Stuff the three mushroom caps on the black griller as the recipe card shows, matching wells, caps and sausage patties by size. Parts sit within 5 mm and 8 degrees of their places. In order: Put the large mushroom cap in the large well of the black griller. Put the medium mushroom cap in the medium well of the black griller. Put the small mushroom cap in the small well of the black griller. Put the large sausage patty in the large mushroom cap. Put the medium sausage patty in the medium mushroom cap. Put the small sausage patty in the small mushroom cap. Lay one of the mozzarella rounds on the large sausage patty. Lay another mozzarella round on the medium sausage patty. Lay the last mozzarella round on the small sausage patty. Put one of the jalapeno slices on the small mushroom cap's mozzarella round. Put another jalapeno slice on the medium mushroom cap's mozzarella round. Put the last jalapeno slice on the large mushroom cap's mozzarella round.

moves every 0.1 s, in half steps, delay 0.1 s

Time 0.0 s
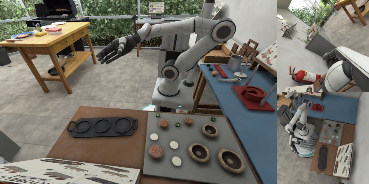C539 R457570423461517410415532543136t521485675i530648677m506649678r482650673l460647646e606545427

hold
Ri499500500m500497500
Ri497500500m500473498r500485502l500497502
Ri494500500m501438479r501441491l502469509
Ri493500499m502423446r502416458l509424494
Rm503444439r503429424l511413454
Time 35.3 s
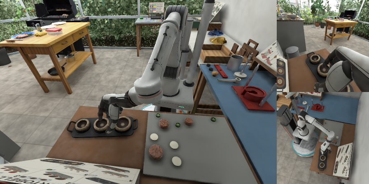C539 R463618338461587471439500579043t521522677i521611678m509562606r486557594l470555585e545529424

R591500466500478497500
R590500464499478498500
R589500465500480497500
R592500463500480497500
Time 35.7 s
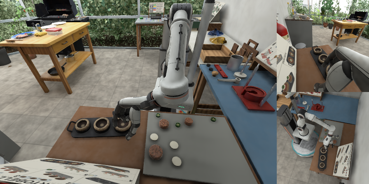C539 R484618330466588465427499569043t521522677i521611678m509562606r486557594l470555585e550527427

R592504463499480498500
R589508465499482498500
R587512467500484497500
R578518468500486497500
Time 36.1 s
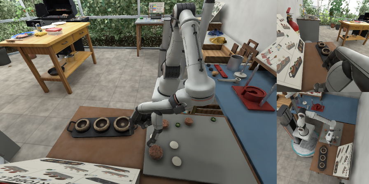C539 R504620322471588462419499559043t521522677i521611678m509562606r486557594l470555585e554527426

R562522473499488498500
R548526480499490498500
R527526490
R510522497499496496500
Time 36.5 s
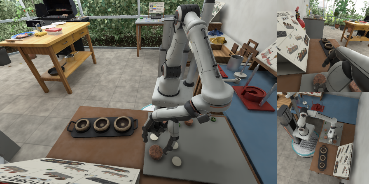C539 R515625317473588460416499554043t521522677i521611678m509562606r486557594l470555585e556529422

R501514502
R498504501499498498500
hold
hold
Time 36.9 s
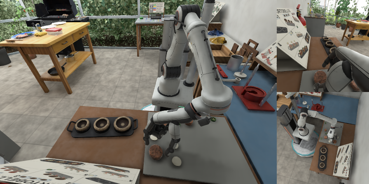C539 R516627317475588459415500552043t521522677i521611678m509562606r486557594l470555585e556529422

hold
hold
R497498502
hold
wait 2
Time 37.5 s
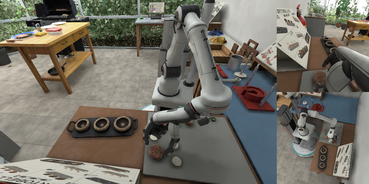C539 R516627317475588459415500552043t521522677i521611678m509562606r486557594l470555585e556529423

R500512503
R500526503501500502500t500504500i500497500
R500530503t500506500i500495500
R498522501i500495500
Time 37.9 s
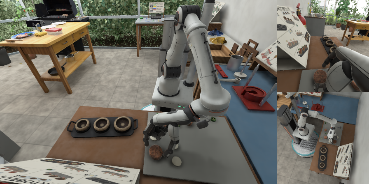C539 R516632317475588460415499552039t522525677i521608678m509562606r486557594l470555585e556529420

R500514503t500505500i500495500
R500510503t500499500i500495500
Rt500499500i500495500
Rt500503499i501497499m500500499r500500499
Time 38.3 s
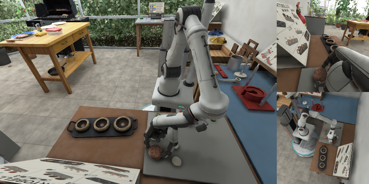C539 R515634317475588460415499552035t522526677i521604678m509562606r486557594l470555585e556530419

Rt500509499i501495499m500500496r500501497l500501497
Rt500512498i501492498m500499495r500500496l501501496
Rm500500495r500500496
Rt501510499i501491499m500500495r500500496l501501496
